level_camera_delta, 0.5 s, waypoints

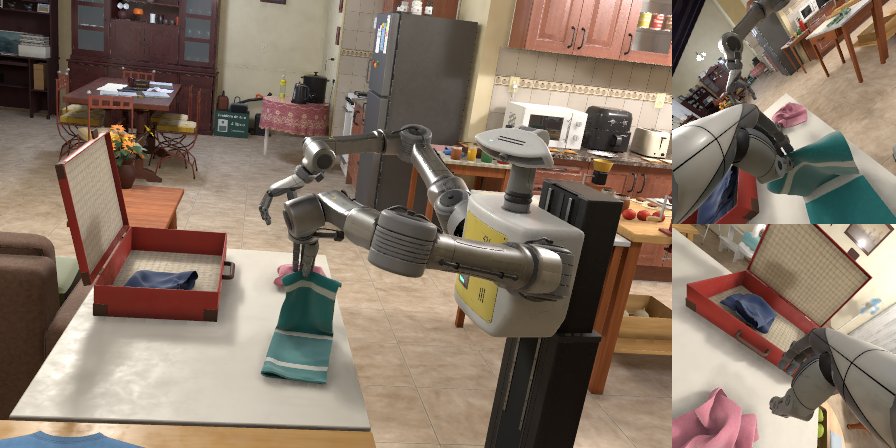R -111 570 1869, 0 100 0, -99 0 -11, 44, tips 14 21 134, 25 81 135, 7 81 135, -11 81 131. L -10 574 1479, 0 99 16, -3 16 -99, 3, tips 17 -43 133, 25 -63 135, 6 -62 135, -11 -58 131. Base. Camera 762, 3 29 96, 99 -11 0

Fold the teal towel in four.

R500500500500500500499t500500500i500500500m500498500r500501500 L493533436513500499497t501487495i499509497m500502498 B500500500
